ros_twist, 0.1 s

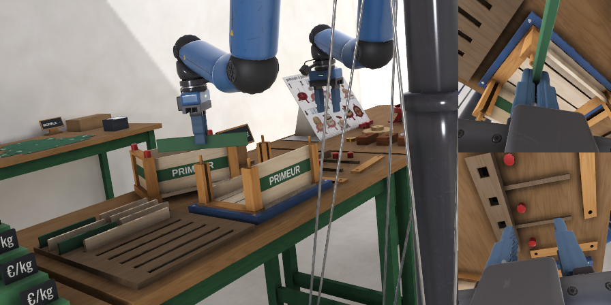R 418 -438 169, 0 0 -100, -100 -2 0, 46. L 467 70 176, 0 1 -100, 50 -87 -1, 7. Base. Camera -489 939 383, 69 -70 -19, -72 -68 -13

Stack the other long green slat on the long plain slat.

right_twist: {linear: {x: 0.000, y: 0.000, z: 0.000}, angular: {x: 0.00, y: 0.00, z: 0.00}}
right_gripper: {position: 0.046}
left_twist: {linear: {x: 0.008, y: -0.144, z: 0.001}, angular: {x: 0.03, y: 0.01, z: 1.32}}
left_gripper: {position: 0.000}
cmd_vel: {linear: {x: 0.000, y: 0.000}, angular: {z: 0.00}}
